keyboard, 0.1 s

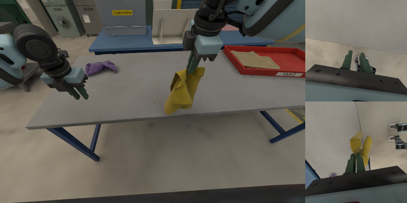R 127 198 327, 0 98 21, 6 20 -98, 5. L -287 313 310, 0 99 11, 100 0 4, 24. Base. Head -3 48. Camera 483, 0 74 67, 100 0 0

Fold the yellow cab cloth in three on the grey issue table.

R> w1 e1 x1
